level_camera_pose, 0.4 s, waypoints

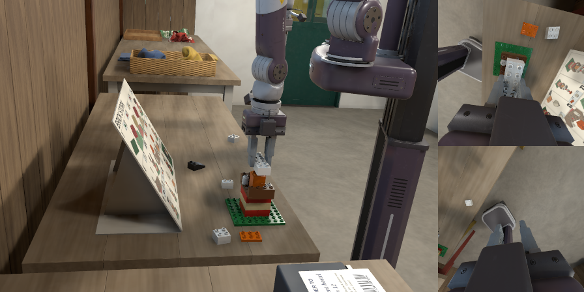R 248 202 1655, 0 100 0, 54 0 84, 37. L 126 380 934, 0 100 0, -99 0 -16, 30. Base. Camera 525, 2 35 94, 100 -7 0
R562550664500600500554500584037 L531595484500600500401500484030 B500500500

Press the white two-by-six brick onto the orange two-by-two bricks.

L531599484499600500401499483000
